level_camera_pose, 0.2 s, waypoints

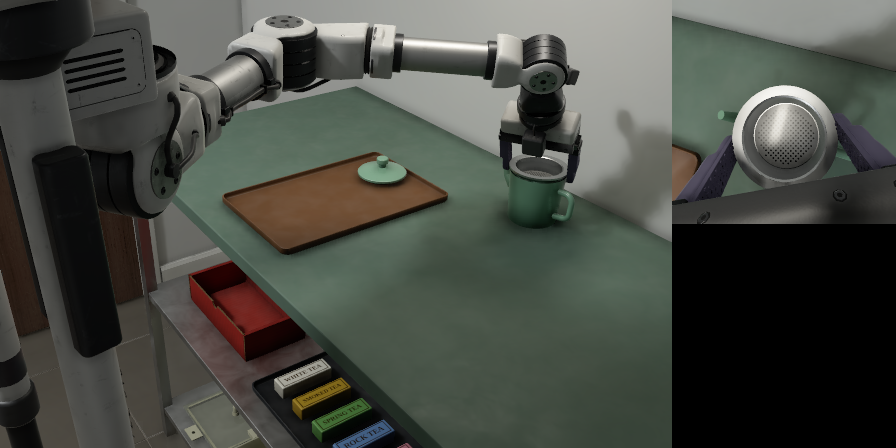R 336 533 1120, 20 90 39, 89 0 -45, 94. Base. Camera 628, 0 50 87, 100 -1 0
R584633530520590539589500455094 B500500500

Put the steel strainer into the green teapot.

R584635530520590539589500455088
